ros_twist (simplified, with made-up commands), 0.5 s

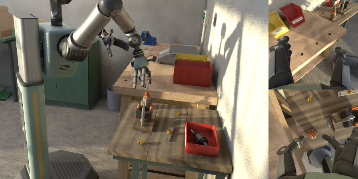R 410 -409 145, 19 -33 -92, -83 -56 3, 52, tips 0 -36 145, 23 102 129, 0 34 146, -23 102 129. L 493 78 205, 29 -83 -48, -95 -19 -25, 126, tips 0 76 145, 23 -74 147, 0 -74 147, -23 -74 147. Camera -352 -1507 621, 49 79 -36, 86 -51 5

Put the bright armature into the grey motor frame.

right_twist: {linear: {x: 0.006, y: 0.004, z: -0.078}, angular: {x: 0.00, y: 0.00, z: 0.00}}
right_gripper: {position: 0.035}
right_thumb: {thumb_x: 0.000, thumb_y: 0.013, thumb_z: 0.000}
right_index: {index_x: 0.000, index_y: 0.000, index_z: 0.000}
right_middle: {middle_x: 0.000, middle_y: -0.011, middle_z: 0.000}
right_ring: {ring_x: 0.000, ring_y: 0.000, ring_z: 0.000}
left_twist: {linear: {x: 0.000, y: 0.000, z: 0.000}, angular: {x: 0.00, y: 0.00, z: 0.00}}
left_gripper: {position: 0.126}
left_thumb: {thumb_x: 0.000, thumb_y: 0.000, thumb_z: 0.000}
left_index: {index_x: 0.000, index_y: 0.000, index_z: 0.000}
left_middle: {middle_x: 0.000, middle_y: 0.000, middle_z: 0.000}
left_ring: {ring_x: 0.000, ring_y: 0.000, ring_z: 0.000}
